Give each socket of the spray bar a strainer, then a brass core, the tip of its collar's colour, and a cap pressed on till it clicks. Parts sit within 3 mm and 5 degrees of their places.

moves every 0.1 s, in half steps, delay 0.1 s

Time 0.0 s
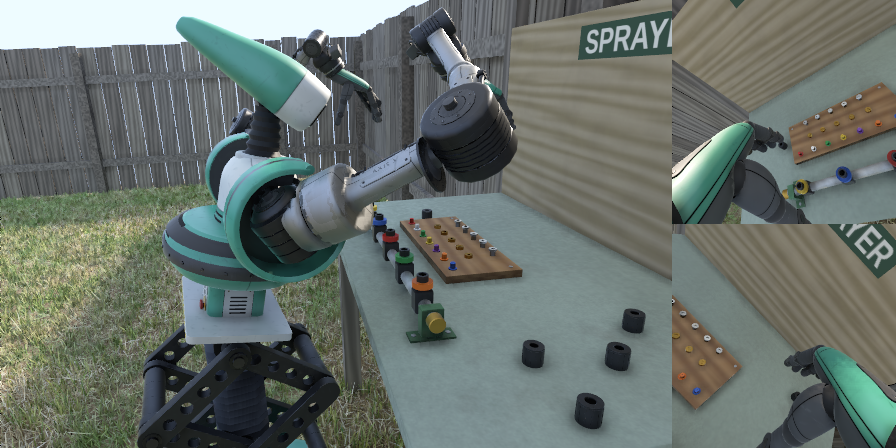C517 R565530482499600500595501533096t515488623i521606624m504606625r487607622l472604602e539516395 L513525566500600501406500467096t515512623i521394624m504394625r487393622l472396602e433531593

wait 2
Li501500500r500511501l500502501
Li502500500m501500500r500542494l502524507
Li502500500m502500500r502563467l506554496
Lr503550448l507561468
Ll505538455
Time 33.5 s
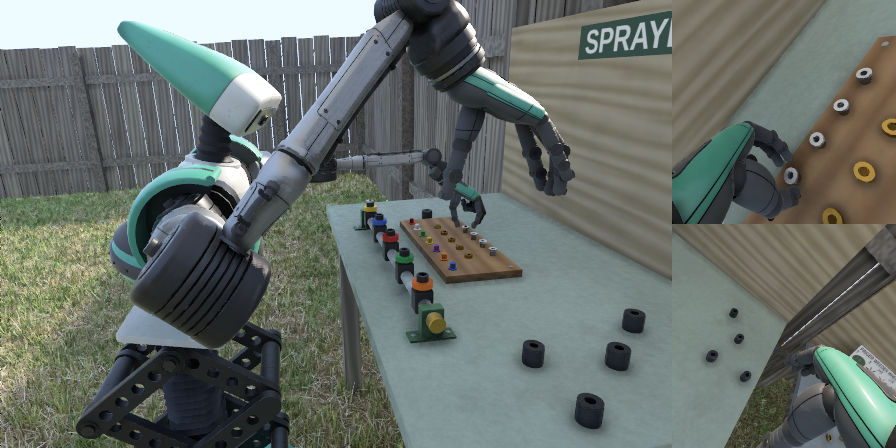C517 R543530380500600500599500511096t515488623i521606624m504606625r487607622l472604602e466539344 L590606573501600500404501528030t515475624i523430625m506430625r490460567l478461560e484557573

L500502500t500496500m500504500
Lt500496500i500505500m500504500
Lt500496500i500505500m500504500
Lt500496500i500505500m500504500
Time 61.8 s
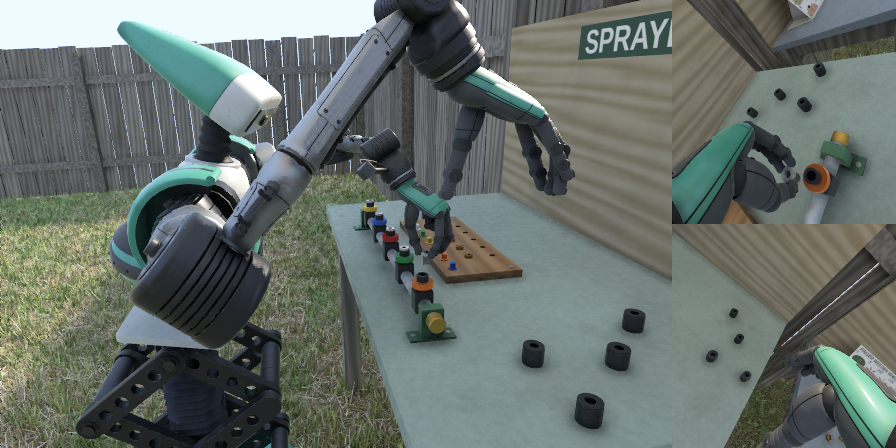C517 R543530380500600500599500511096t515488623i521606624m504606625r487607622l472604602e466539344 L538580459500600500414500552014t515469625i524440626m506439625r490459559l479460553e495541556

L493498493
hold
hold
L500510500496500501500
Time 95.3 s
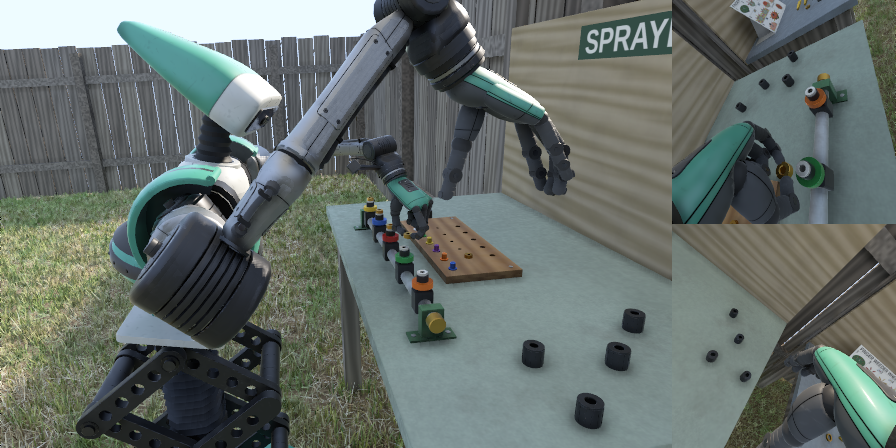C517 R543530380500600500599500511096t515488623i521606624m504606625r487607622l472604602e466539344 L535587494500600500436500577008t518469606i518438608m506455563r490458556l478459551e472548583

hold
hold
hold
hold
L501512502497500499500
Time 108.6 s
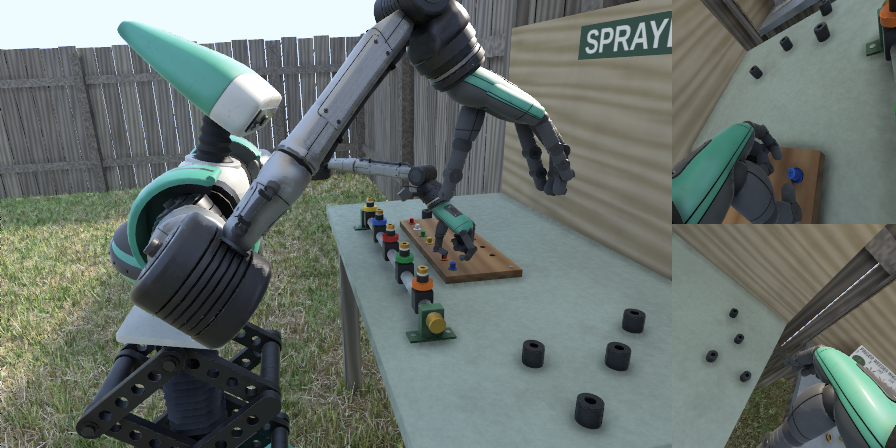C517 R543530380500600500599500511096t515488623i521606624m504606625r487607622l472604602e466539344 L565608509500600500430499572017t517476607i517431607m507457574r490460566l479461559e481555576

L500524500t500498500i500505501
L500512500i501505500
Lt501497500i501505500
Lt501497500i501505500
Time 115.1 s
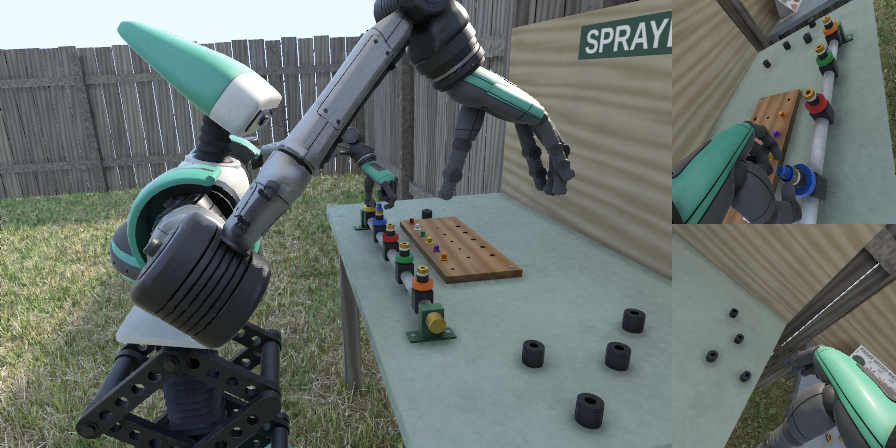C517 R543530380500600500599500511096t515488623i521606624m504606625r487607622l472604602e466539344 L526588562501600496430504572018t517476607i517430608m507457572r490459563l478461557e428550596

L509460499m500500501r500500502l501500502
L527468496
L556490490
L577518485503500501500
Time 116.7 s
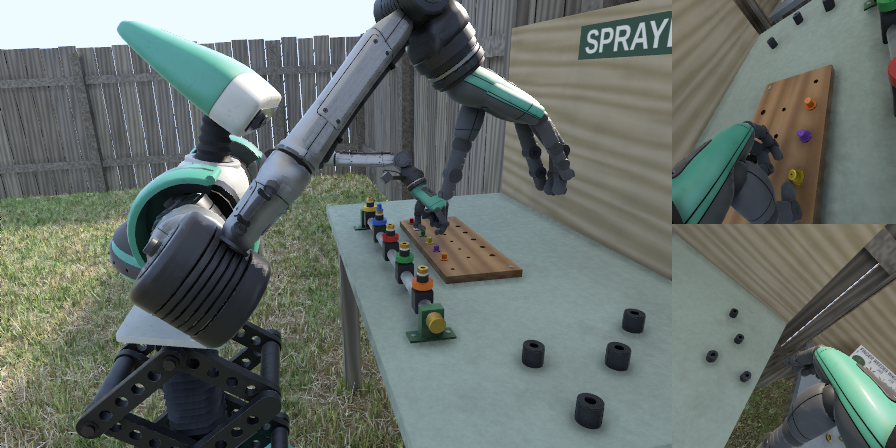C517 R543530380500600500599500511096t515488623i521606624m504606625r487607622l472604602e466539344 L560606555500600499430501572018t517476606i517430608m506457574r490460566l479461560e463555588

hold
hold
L498498501
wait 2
L500498500
hold
L500506500t500495500i500505500
L499522498501500502500
L499532498i500505500
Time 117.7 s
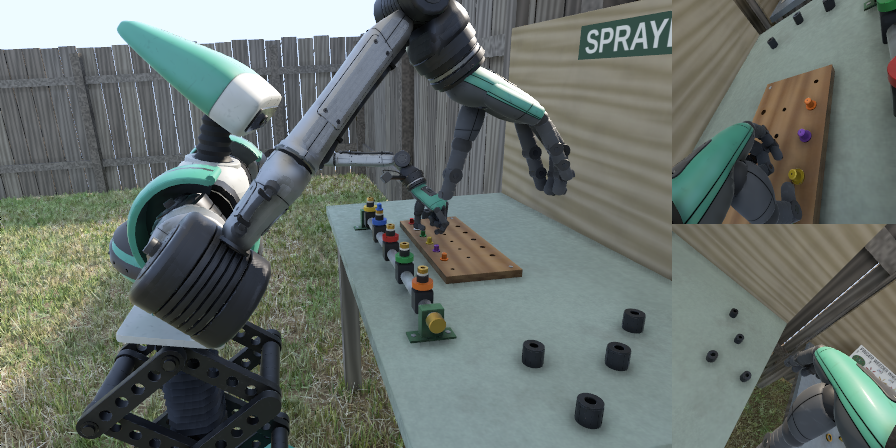C517 R543530380500600500599500511096t515488623i521606624m504606625r487607622l472604602e466539344 L560606555501600499430501572016t517475606i517431608m506457574r490460566l479461560e463555589

L500532500i501505500
L500522500i501505500
Lt501498500i501505500
Lt500497500i500505500
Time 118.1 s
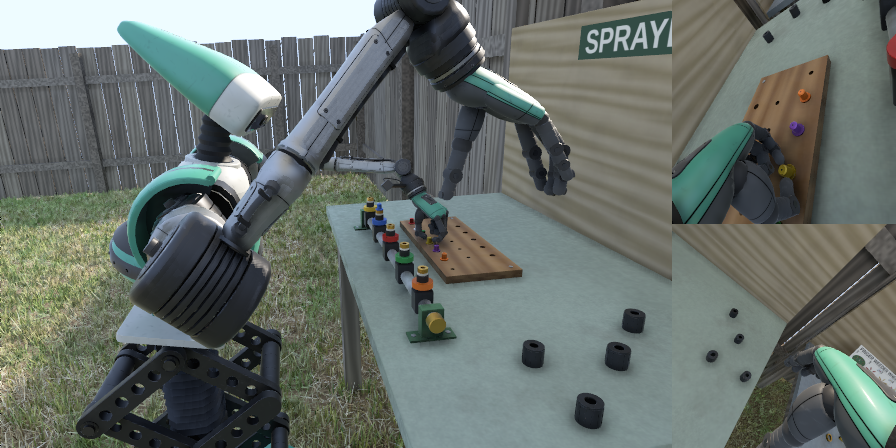C517 R543530380500600500599500511096t515488623i521606624m504606625r487607622l472604602e466539344 L560612555500600500430500572009t517471606i518438608m506457574r490460566l479461560e463557588

Lt500496500i500505500
Lt500496500i501506500
Lt500499500i500501499
Lt500499499i500503498m500500499r500500499l500500499
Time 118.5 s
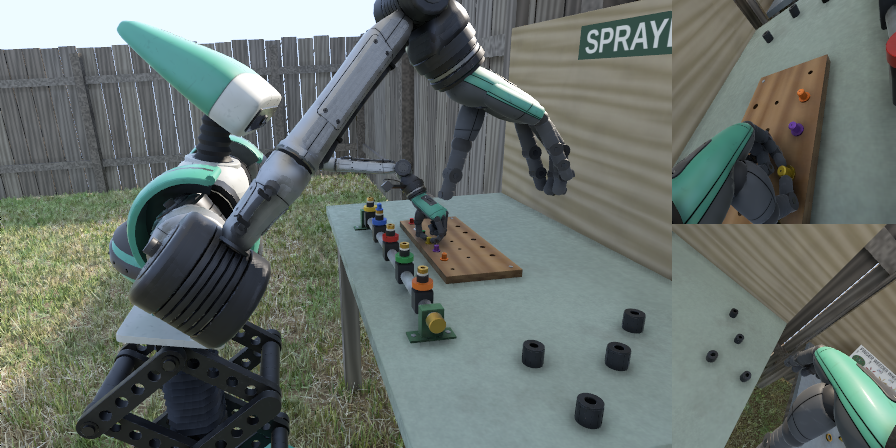C517 R543530380500600500599500511096t515488623i521606624m504606625r487607622l472604602e466539344 L560613555500600500430500572003t517468607i518443609m506457574r490460566l479461560e463557588

L498498501t501496497i501505496m500500497r500500497l500500497
L500490500t501494497i501506496
L498476501m500500497r500500497l501500497
L492460506t500495498i501508497m500500497r500500497l501499498
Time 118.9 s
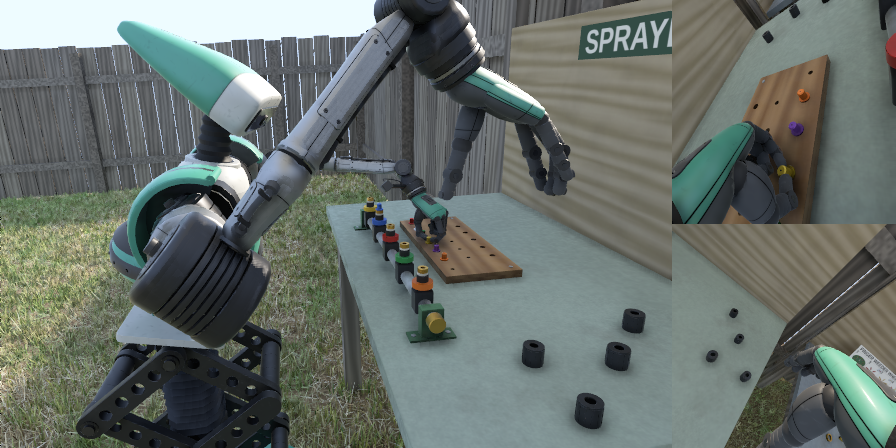C517 R543530380500600500599500511096t515488623i521606624m504606625r487607622l472604602e466539344 L560612555500600500430500572002t518466606i518443608m506457572r490460564l479461557e463556588

L481446518m500500497r500500497l501499498
L465436537m500500497r500500497l500500498e461474517
L449434552m500500497r500500497l500500498
L439438564
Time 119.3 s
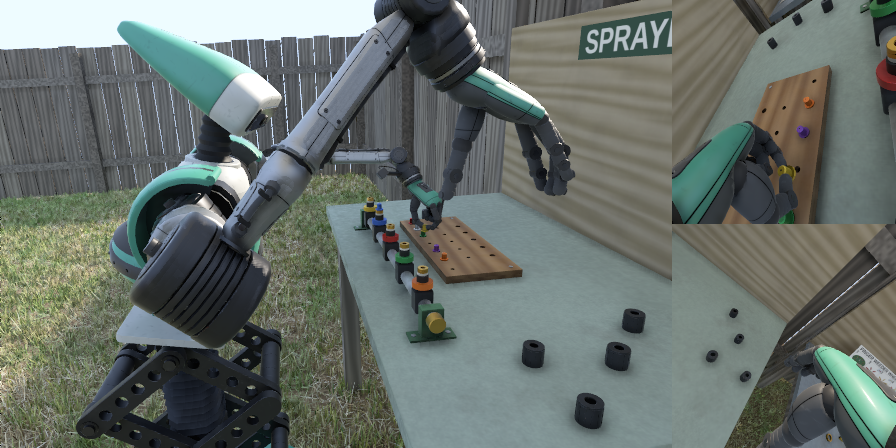C517 R543530380500600500599500511096t515488623i521606624m504606625r487607622l472604602e466539344 L557602559500600500430500572001t518466606i518443609m506456568r490460561l479460555e459553590

L434448570500500500500m500500497r500499498l500499498
L431454572
L427460574
L429464576i502508495m500499498r500499499l500499499
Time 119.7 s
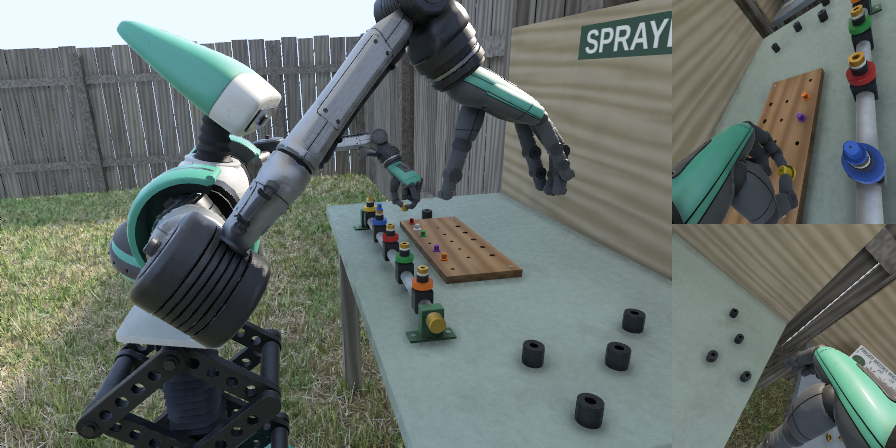C517 R543530380500600500599500511096t515488623i521606624m504606625r487607622l472604602e466539344 L544591573501600500430500572001t518466606i518443609m506456565r490459558l479459552e445550594

L429468576
L430472575
L436480566r499499499
L450486551
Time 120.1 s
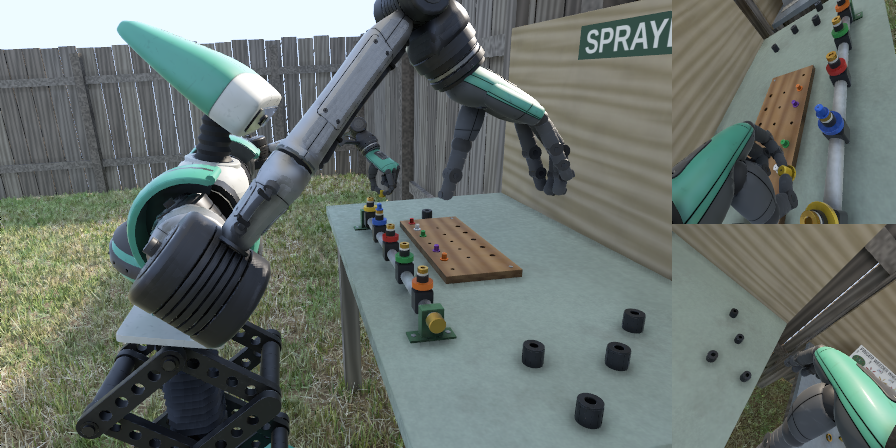C517 R543530380500600500599500511096t515488623i521606624m504606625r487607622l472604602e466539344 L529584589501600500430500572002t518466606i519443609m506455563r490459557l478458551e433549596

L468494532
L486498515
hold
hold
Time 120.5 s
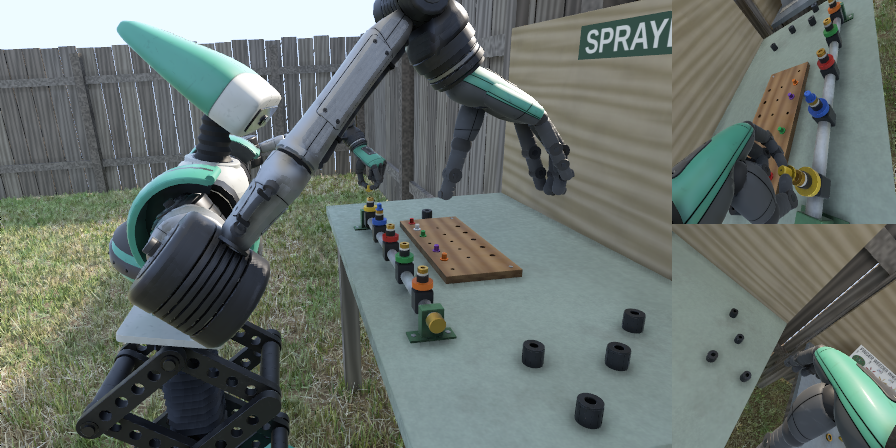C517 R543530380500600500599500511096t515488623i521606624m504606625r487607622l472604602e466539344 L522582596500600500430500572002t518466606i519443609m506455563r490458556l478458551e428549596

hold
L501512502497500495500
L502524503493500490500
L501526502
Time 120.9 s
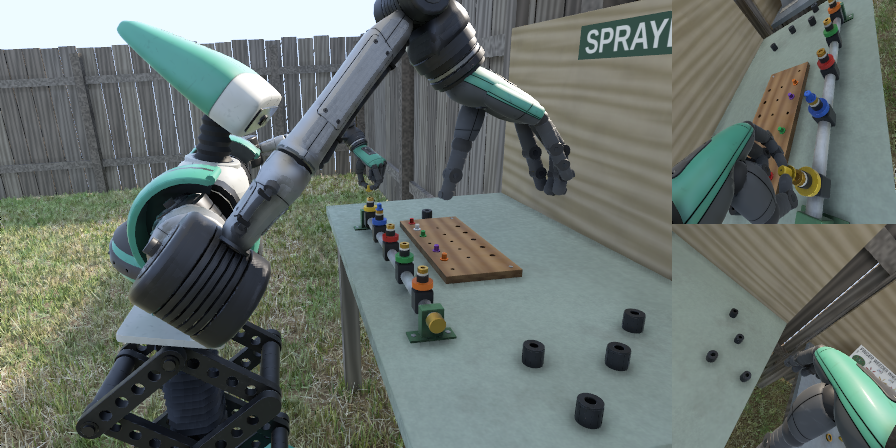C517 R543530380500600500599500511096t515488623i521606624m504606625r487607622l472604602e466539344 L522583596501600499430501572002t518466606i519443609m506455563r490458556l478458551e427549596

L500518500498500497500
L502512499
L500508500
hold
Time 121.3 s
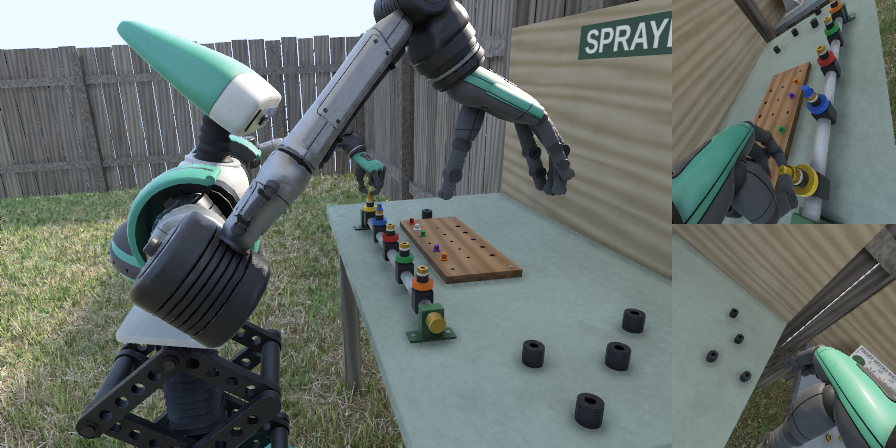C517 R543530380500600500599500511096t515488623i521606624m504606625r487607622l472604602e466539344 L523587596504600497430506572002t518466606i519443609m506455563r490458556l478458551e426549596

hold
hold
hold
Lt500497499i500504498
Lt500499500i500501500
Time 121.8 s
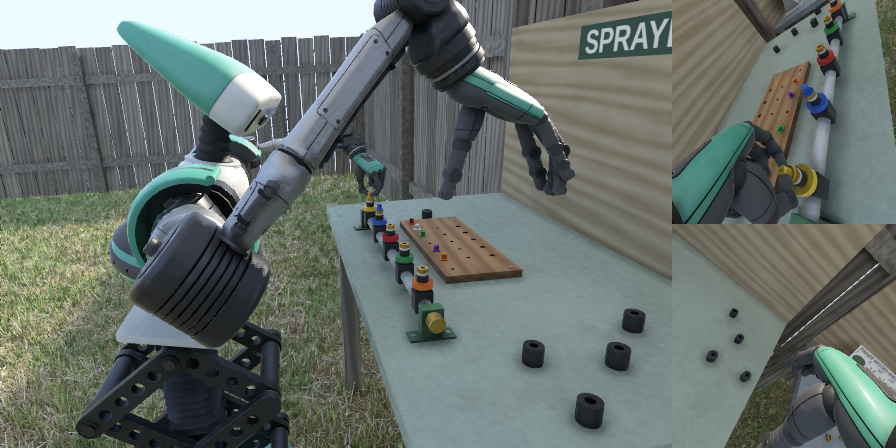C517 R543530380500600500599500511096t515488623i521606624m504606625r487607622l472604602e466539344 L523588596504600497430505572002t518466606i519443609m506455563r490458556l478458551e426549596

Lt500501500i500499500
Lt500502500i500498500
Lt500503501i500498499
Lt500504501i500498499
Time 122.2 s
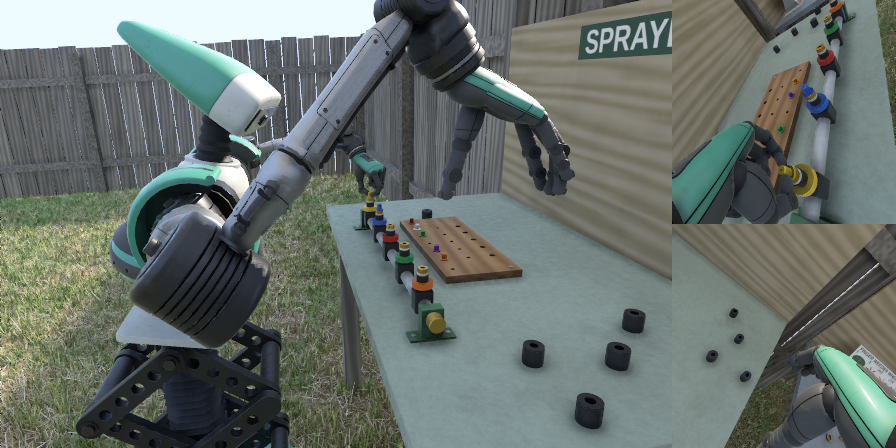C517 R543530380500600500599500511096t515488623i521606624m504606625r487607622l472604602e466539344 L523588597504600497430505572005t518468606i519441609m506455563r490458556l478458551e426549596

Lt499508500i499491499m500501504r500502502l501502502
Lt499508499i498490499m500502507r500502506l500501503
Lt499504499m500501508l501502506
Lm500500506
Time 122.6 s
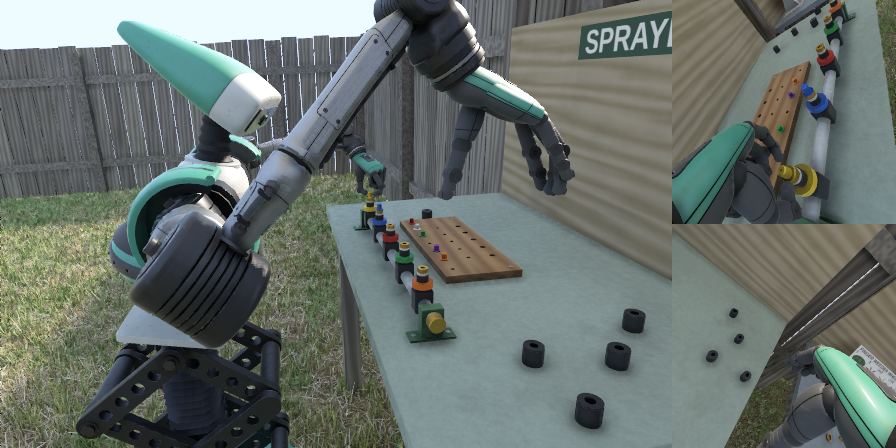C517 R543530380500600500599500511096t515488623i521606624m504606625r487607622l472604602e466539344 L523588596504600497430505572017t517476606i517432608m506457568r490460560l478460554e426549596

L500492500t500499500m500499504r500500502l500500503
L499480498r500500502l500500502
L507474500m500500502r500500502l500500502
L524478503r500500502
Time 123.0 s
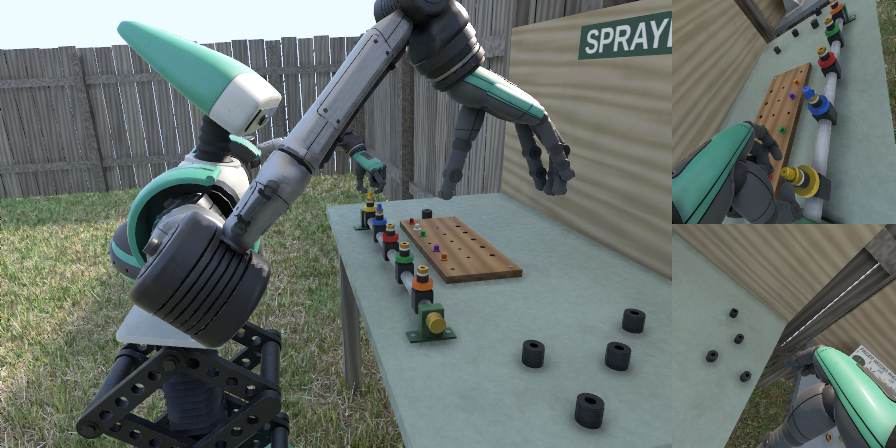C517 R543530380500600500599500511096t515488623i521606624m504606625r487607622l472604602e466539344 L523585596505600497430506572018t517476606i517430608m506456573r490460564l478460558e426549596

L547496509501500502500r500500502
L568526511502500503500
L582552514502500503500
L585566514504500502500e591510488
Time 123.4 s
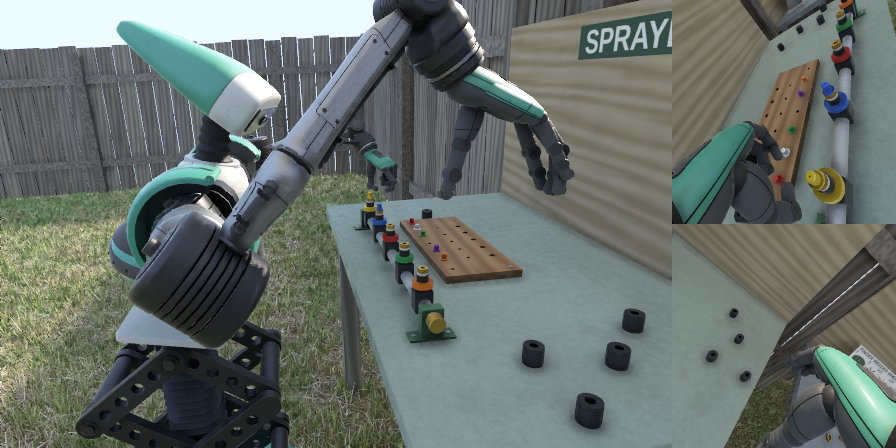C517 R543530380500600500599500511096t515488623i521606624m504606625r487607622l472604602e466539344 L533587598503600497430504572017t517476606i517430607m506457574r490460566l478461559e436550596

L582568514504500502500e591508481
L578566514504500502500
L567560512
L552548508503500501500
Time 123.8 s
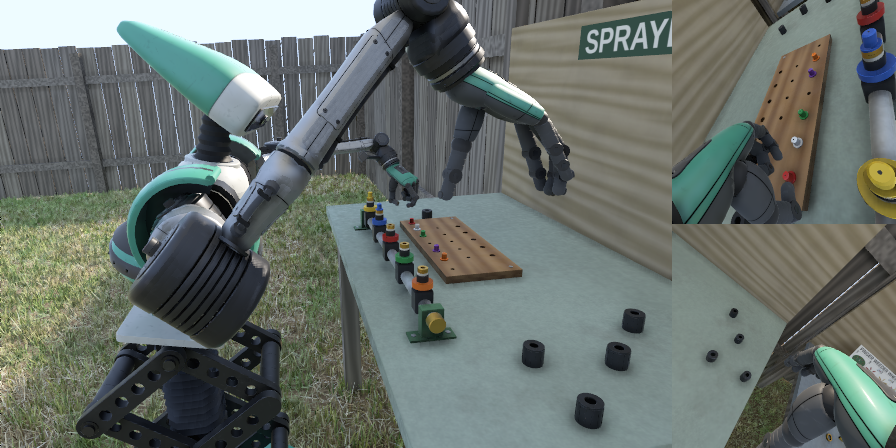C517 R543530380500600500599500511096t515488623i521606624m504606625r487607622l472604602e466539344 L550601601500600499431501572017t517476606i517430608m506457574r490460566l478461559e455552592

L532530504
L514514503
hold
hold
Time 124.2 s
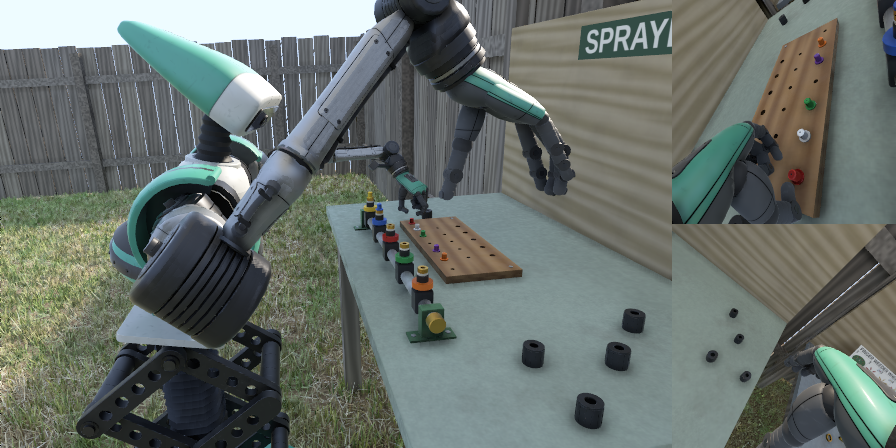C517 R543530380500600500599500511096t515488623i521606624m504606625r487607622l472604602e466539344 L556606601500600499431501572017t517476606i517430608m506457574r490460566l478461559e466555587

hold
L498516501501498502500t501495500i501505500
L497530499
L497532499i500505500
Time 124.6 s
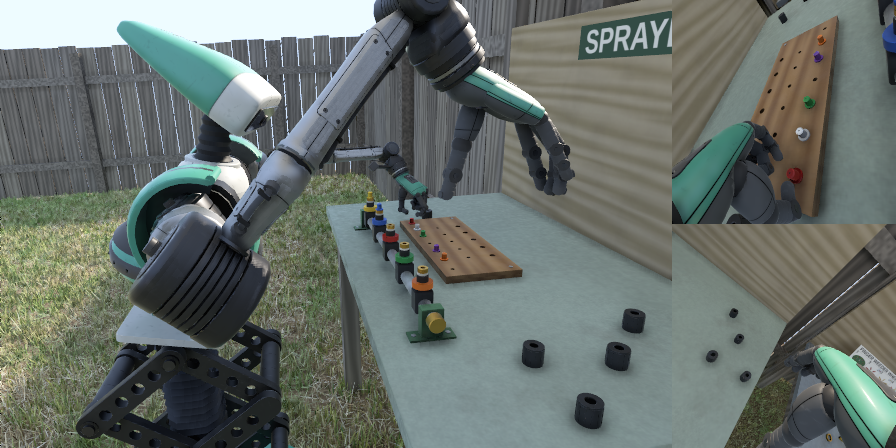C517 R543530380500600500599500511096t515488623i521606624m504606625r487607622l472604602e466539344 L555608601500600500430500571014t517474606i517433608m506457574r490460566l478461559e465555587

L498524501502500499500t500498500i500505500
L500512500i501505500
L500504500t500498500i501505500
Lt500497500i501505500
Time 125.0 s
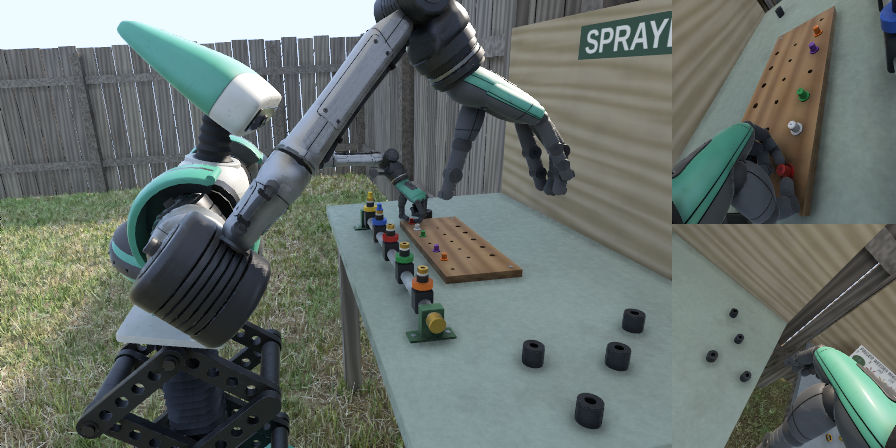C517 R543530380500600500599500511096t515488623i521606624m504606625r487607622l472604602e466539344 L555613601500600501430500571007t518470606i518439608m506457574r490460566l478461559e465557587

Lt500496500i500505500
Lt500496500i500505500
Lt500501500i500501500
Lt500499498i500503498m500500499r500500499
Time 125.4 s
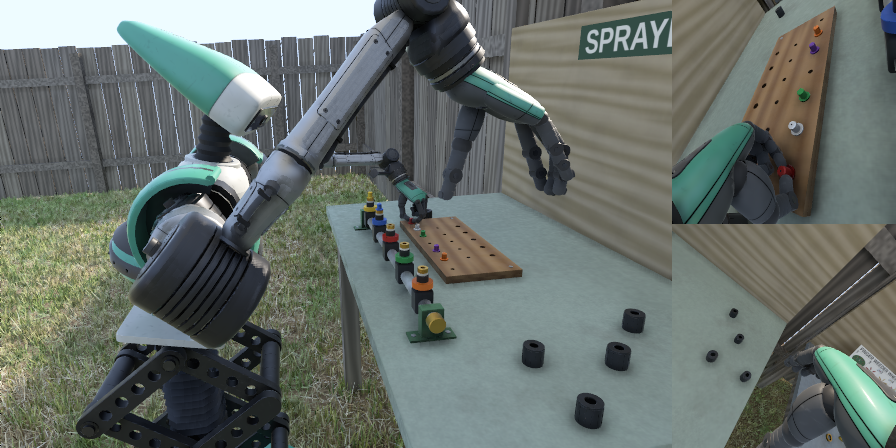C517 R543530380500600500599500511096t515488623i521606624m504606625r487607622l472604602e466539344 L555613601500600501430500571002t517467607i518442609m506457574r490460566l478461559e465557587

L498492501t500496497i501505496m500500497r500500497l501500497
L499484498t501494497i501506496
L497468492500502500500m500500497r500500497
L494456480t500495498i501507497m500500497r500500497l501500498
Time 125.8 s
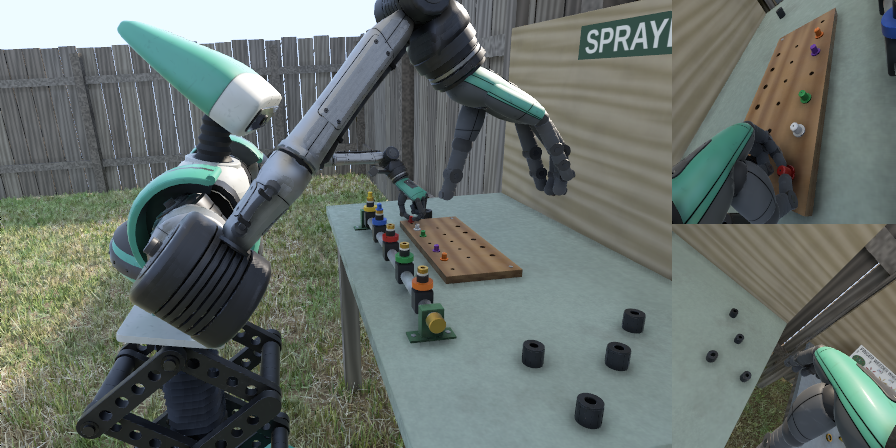C517 R543530380500600500599500511096t515488623i521606624m504606625r487607622l472604602e466539344 L555611601500600501430499571002t518466606i518443608m506457572r490460563l479460557e465556587

L486442459500502500500m500500497l500500498
L477438435498502501500t500495498m500500497r500500497l500500498e450474522
L471440420498504501500m500500497r500499497l500500498
L469448410
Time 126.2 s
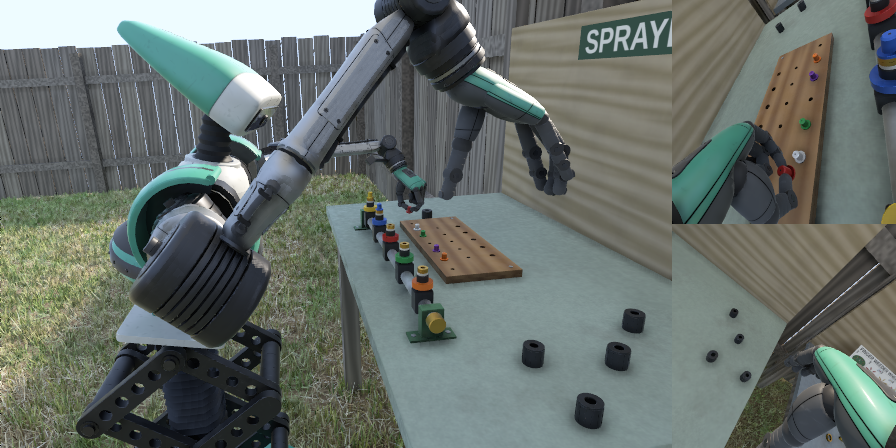C517 R543530380500600500599500511096t515488623i521606624m504606625r487607622l472604602e466539344 L552599592500600501431499573001t518466606i518443608m506457568r490460560l479460554e458553591

L468454405498504501500m500500497r500499498l500499498
L467458403
L469462402497504499500
L468466401m500499498r500499499l500499499
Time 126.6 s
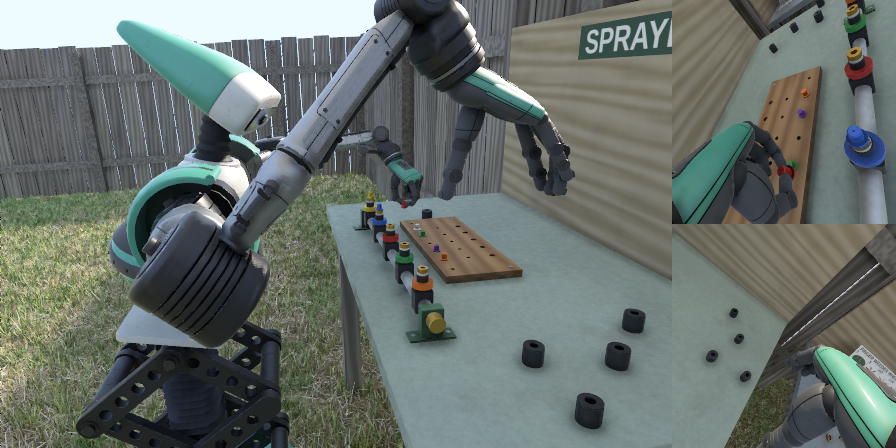C517 R543530380500600500599500511096t515488623i521606624m504606625r487607622l472604602e466538344 L545590572500600501433499574001t518466606i518443608m507457564r490459558l478459552e449550594

L467470399498504501500
L465474400498504501500
L465478400498504501500i501508496m500499500r500499499
L467480399498504501500
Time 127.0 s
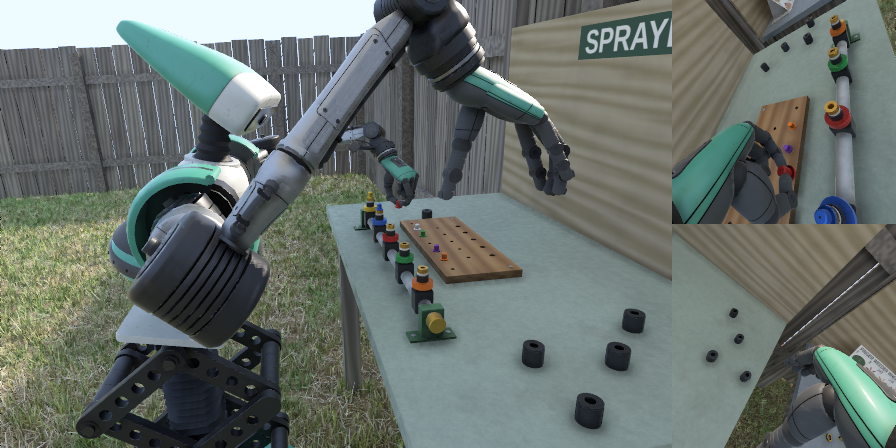C517 R543530380500600500599500511096t515488623i521606624m504606625r487607622l472604602e466538344 L538584552500600500435500576002t518466606i518443608m507456563r490459557l478459552e445549595

L468486401e509490499
L470492407498504501500e509490499
L473498426
L481504445
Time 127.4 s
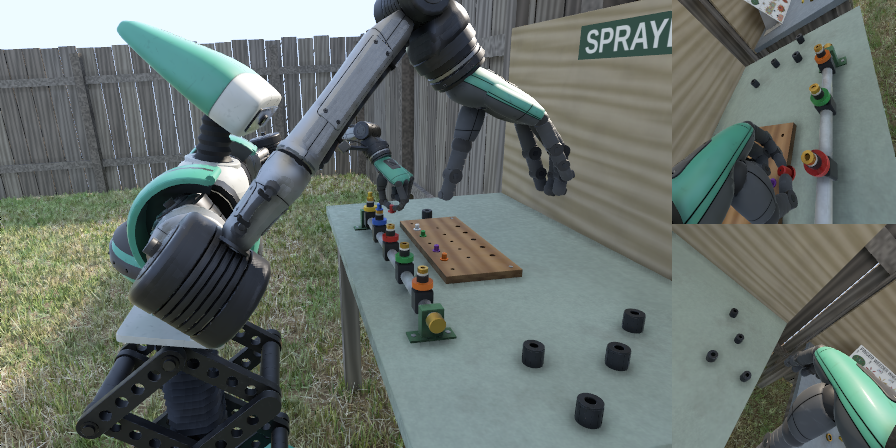C517 R543530380500600500599500511096t515488623i521606624m504606625r487607622l472604602e466539344 L531582532500600500437500577002t518466606i518443608m507455563r490458556l478459551e446548594

L491504472500502500500
L496502491
hold
hold
L501500502495500493500
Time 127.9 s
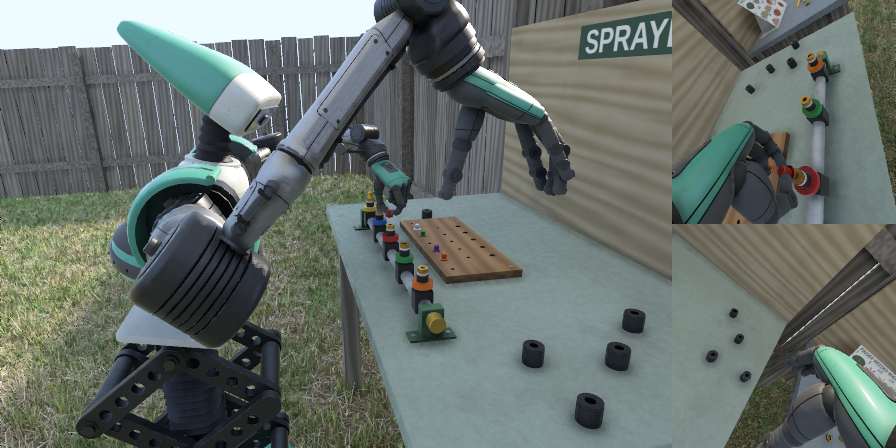C517 R543530380500600500599500511096t515488623i521606624m504606625r487607622l472604602e466539344 L529582527500600500437500578002t518466606i518443608m507455563r490458556l478459551e447548594

L503504501493500486500
L502514499
L500524500
L500524500
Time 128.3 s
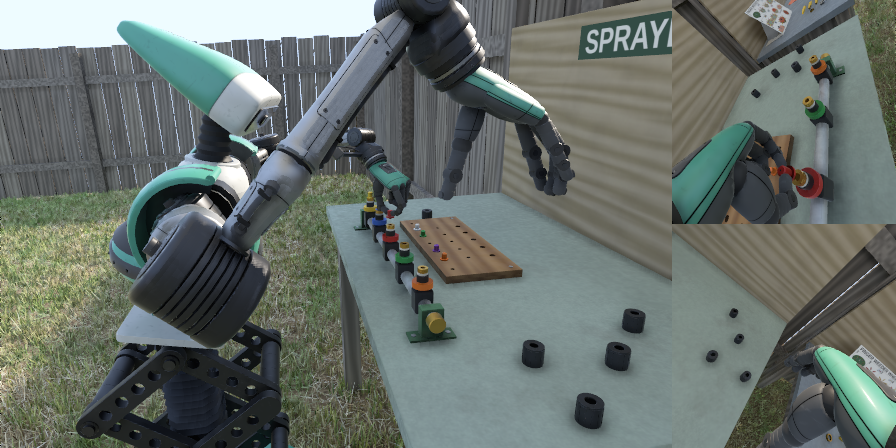C517 R543530380500600500599500511096t515488623i521606624m504606625r487607622l472604602e466539344 L530583527506600497438506578002t518466606i518443608m507455563r490458556l478459551e444548595

L500518500
L500510500i502508495r499499499
L500506500
L500504500
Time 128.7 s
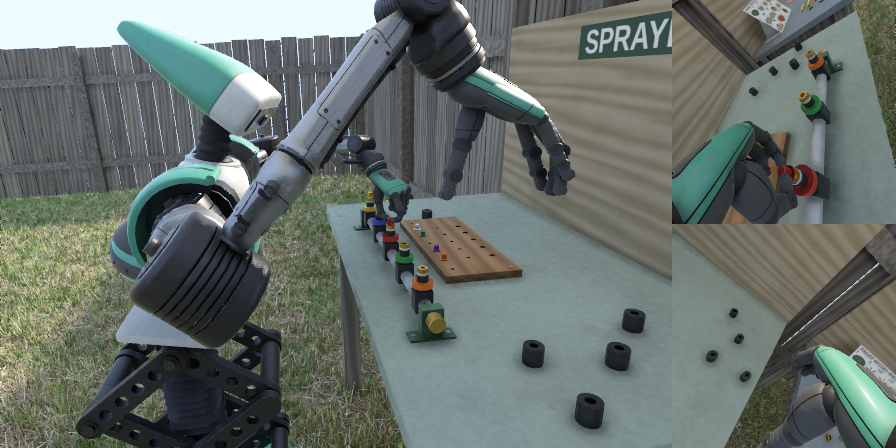C517 R543530380500600500599500511096t515488623i521606624m504606625r487607622l472604602e466539344 L530588527506600497438506578002t518466606i518443608m507455563r490458556l478459551e443549595

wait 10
L500500500
hold
hold
hold
hold
hold
hold
hold
hold
Lt500496499i501508495
hold
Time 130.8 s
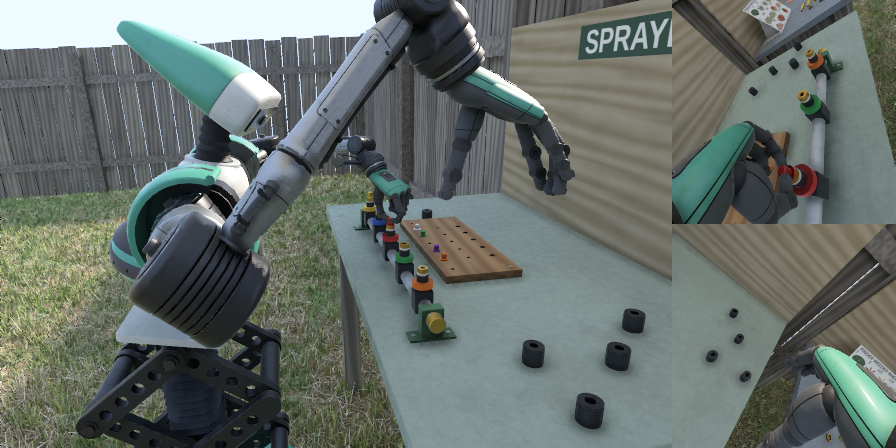C517 R543530380500600500599500511096t515488623i521606624m504606625r487607622l472604602e466539344 L530588527506600497438506578002t518466606i519443608m507455563r489457556l478459551e444549595

hold
hold
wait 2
Lt500497499i501506496
Lt500499500i500502499
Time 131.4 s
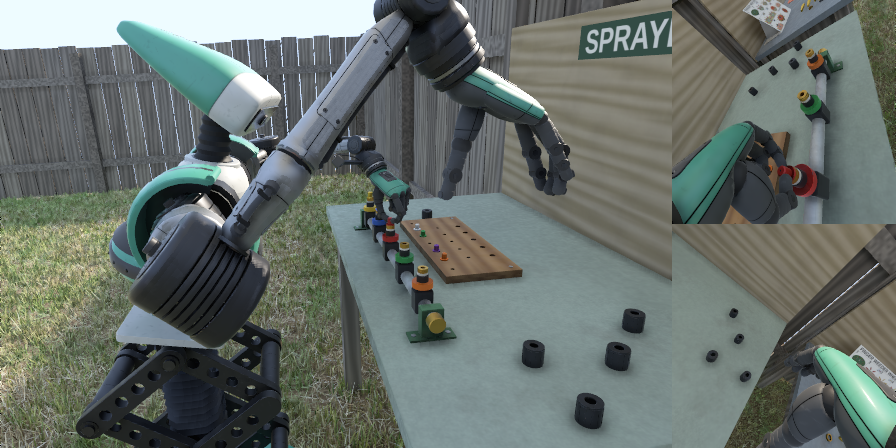C517 R543530380500600500599500511096t515488623i521606624m504606625r487607622l472604602e466539344 L530588527506600497438506578002t518466606i519443608m507455563r489457556l478459551e444549595

Lt500501500i500499500
Lt500502500i500499500
Lt500503500i500498500
Lt500503500i500498500
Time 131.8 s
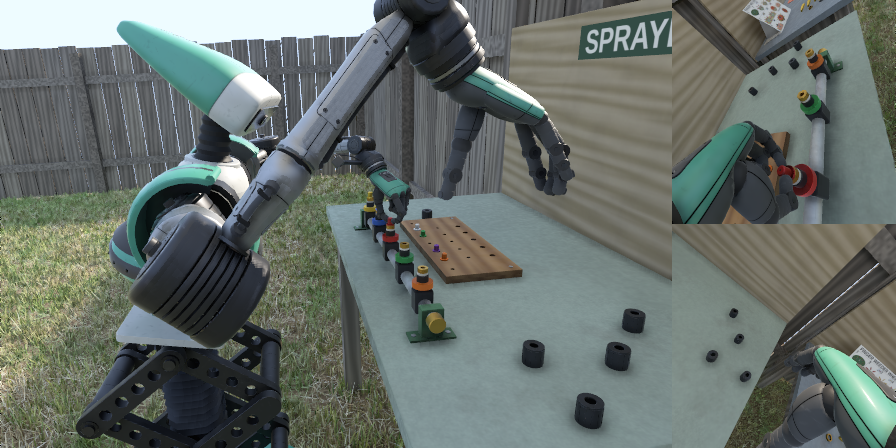C517 R543530380500600500599500511096t515488623i521606624m504606625r487607622l472604602e466539344 L530588527506600497438506578005t518468606i518442608m507455563r489457556l478459551e444549595

Lt500506501i499492499m500501502r500501502l500500502
Lt500508501i499490499m500501505r500501504
Lt500505500m500500506l501502505
Lt499502499m500500506r500501506l501501503
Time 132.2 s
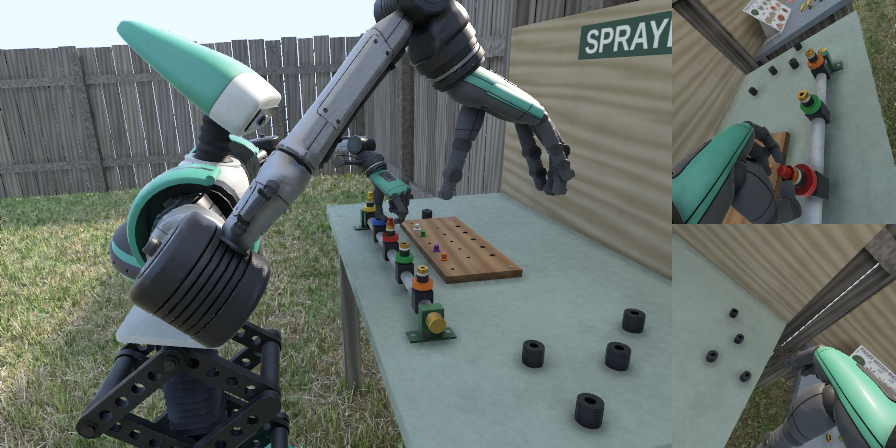C517 R543530380500600500599500511096t515488623i521606624m504606625r487607622l472604602e466539344 L530588527506600497438506578016t517476607i517433607m507456566r490458559l478459553e444549595

L500496500m500500505r500500504
L500486500m500501505r500499503l500500502
L502478503r500500502
L511484519
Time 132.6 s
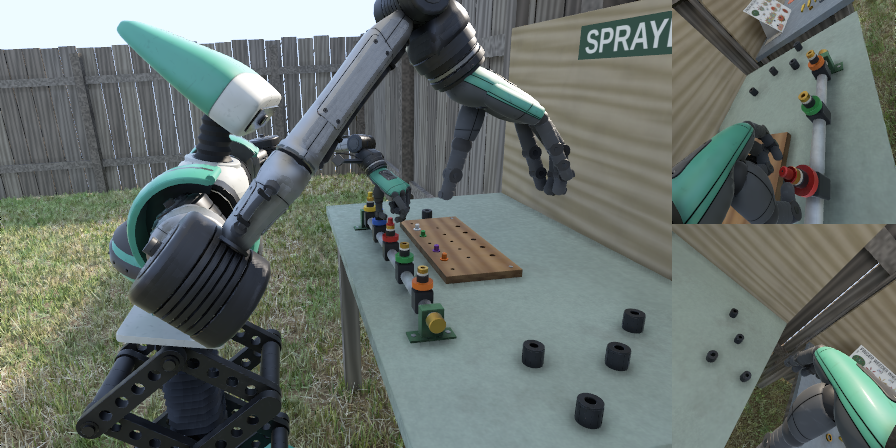C517 R543530380500600500599500511096t515488623i521606624m504606625r487607622l472604602e466539344 L530586527506600497438506578018t517476606i517431607m506456573r490458563l478460557e444549595

L523502540l500500501
L538522562501498502500r500501501l501500501
L551538577502498503500
L556548585502500503500r500501501l501500501
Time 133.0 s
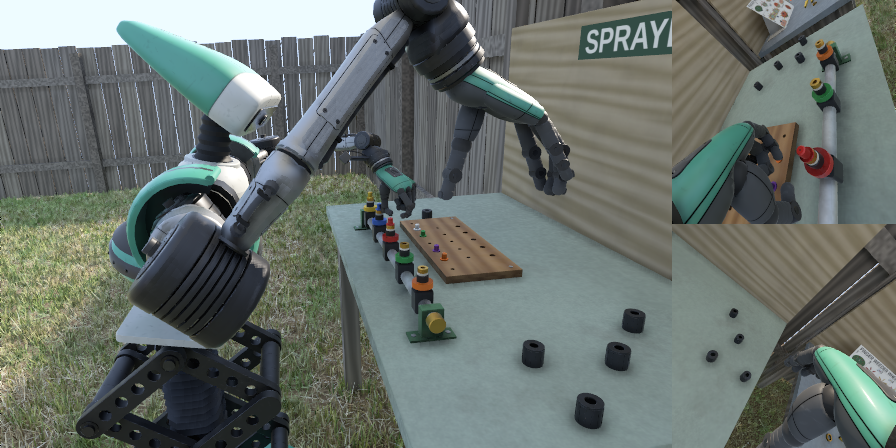C517 R543530380500600500599500511096t515488623i521606624m504606625r487607622l472604602e466539344 L536588536505600497437506578017t517476606i517431607m506457574r490459565l478460558e444549595

L556552588502500503500r500500501l500501501
L554552589e532506493
L556548588502498503500
L555544586
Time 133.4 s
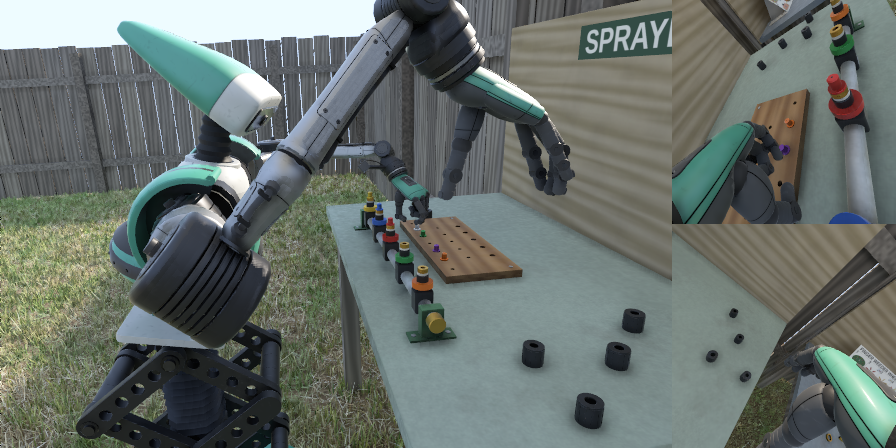C517 R543530380500600500599500511096t515488623i521606624m504606625r487607622l472604602e466539344 L547599554503600498437503578017t517476606i517431607m506457574r490460566l478461559e450552593

L552540578504500502500
L540530565
L529518546503500501500
L514506524
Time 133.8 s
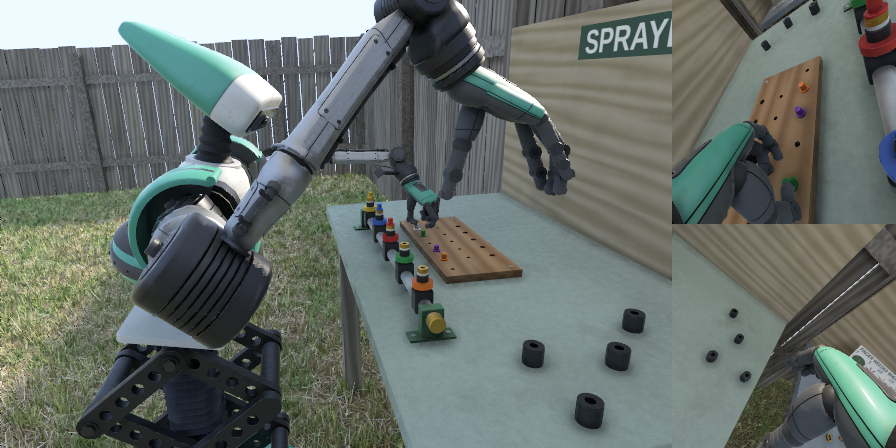C517 R543530380500600500599500511096t515488623i521606624m504606625r487607622l472604602e466539344 L557606569501600499437501578017t517476606i517431607m506457574r490460566l478461559e460554590

hold
L500498500
hold
L500504500t501497500i500503500
L500516500t501495500i500505500
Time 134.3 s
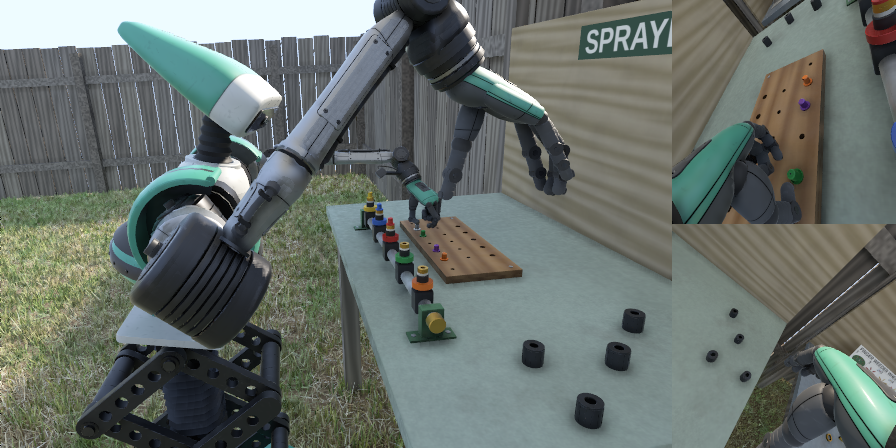C517 R543530380500600500599500511096t515488623i521606624m504606625r487607622l472604602e466539344 L559606571501600500437501578017t517476606i517431607m506457574r490460566l478461559e462554589

L500530500
L500530500i500505500
L500522500t500498500i500505500
L500510500t500498500i501505500
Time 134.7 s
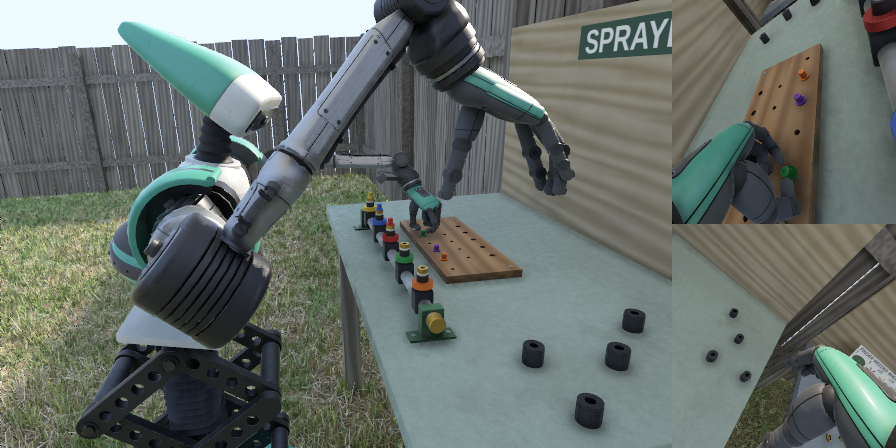C517 R543530380500600500599500511096t515488623i521606624m504606625r487607622l472604602e466539344 L559611571501600500437500578010t518471606i518436607m507457574r490460566l478461559e462556589

Lt500497500i501505500
L500500500501500502500t500497500i501505500
Lt500497500i500505500
Li499500500
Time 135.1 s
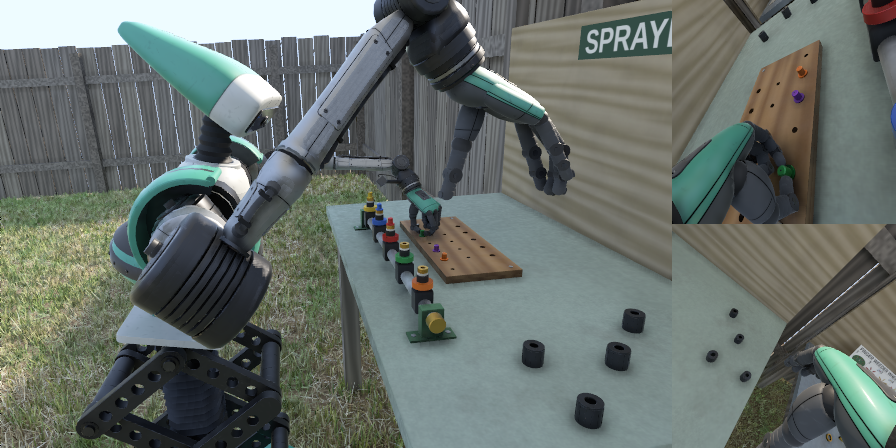C517 R543530380500600500599500511096t515488623i521606624m504606625r487607622l472604602e466539344 L559613571500600500437500578004t517468606i519442608m507457574r490460566l478461559e463556588

Lt500499499i500502499m500500499
L500498500t501497498i501504497m500500497r500500497l501500498
L500492500t501495497i501507496
L499480498i501506497m500500497r500500497l501499497
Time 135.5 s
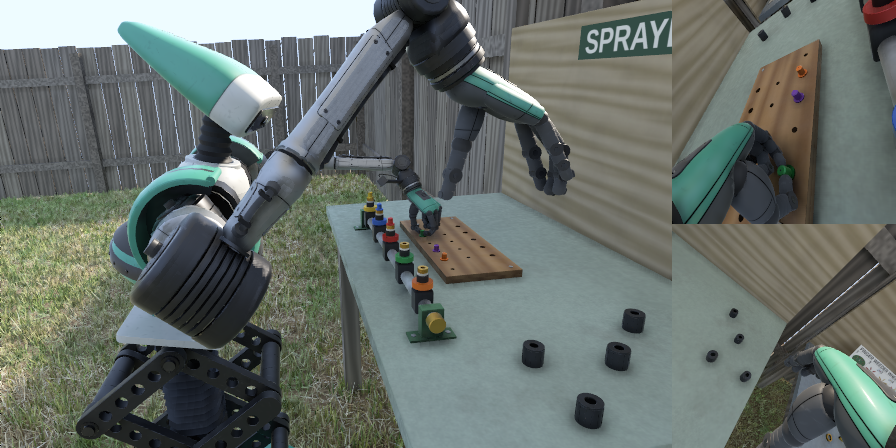C517 R543530380500600500599500511096t515488623i521606624m504606625r487607622l472604602e466539344 L559613571500600500437500578002t518467606i518443608m507456573r490460565l478461559e463556588

L496464491t500495498i501507497m500500497r500500497
L492452478m500500497l501499498e489480505
L484442453t500495498m500500497r500500497l500500498e481476508
L477438428m500500497l500500498e480476509
